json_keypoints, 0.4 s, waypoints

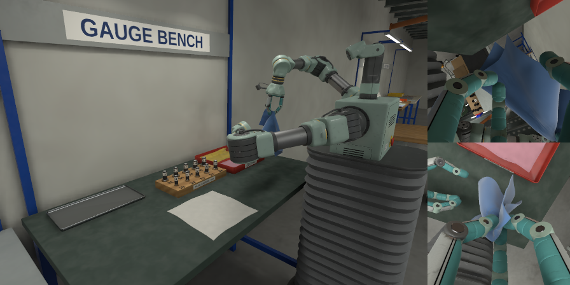R 458 -15 1180, 18 0 -98, -8 -100 -2, 5, tips 0 -8 146, 8 7 147, -9 8 147. L 421 80 1023, 1 -89 -46, 100 1 1, 40, tips 0 63 146, 9 -5 147, -9 -5 147. Base. Camera -192 1156 1372, 64 -72 -26, -75 -67 0
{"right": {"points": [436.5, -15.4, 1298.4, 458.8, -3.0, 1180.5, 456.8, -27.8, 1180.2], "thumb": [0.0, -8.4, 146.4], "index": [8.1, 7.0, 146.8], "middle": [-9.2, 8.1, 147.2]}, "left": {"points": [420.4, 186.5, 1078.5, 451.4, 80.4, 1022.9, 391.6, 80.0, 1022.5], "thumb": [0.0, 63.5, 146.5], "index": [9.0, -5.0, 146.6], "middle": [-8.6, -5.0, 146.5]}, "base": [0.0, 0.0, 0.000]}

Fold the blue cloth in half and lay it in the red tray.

{"right": {"points": [436.6, -15.4, 1298.6, 458.7, -5.4, 1180.6, 456.9, -25.3, 1180.3], "thumb": [0.0, -3.0, 143.7], "index": [9.0, 4.7, 146.4], "middle": [-7.8, 3.3, 146.8]}, "left": {"points": [420.5, 186.4, 1078.4, 451.1, 80.3, 1022.8, 391.9, 80.0, 1022.4], "thumb": [0.0, 63.5, 146.4], "index": [9.0, -5.0, 146.8], "middle": [-8.0, -5.0, 146.9]}, "base": [0.1, -0.4, -0.001]}
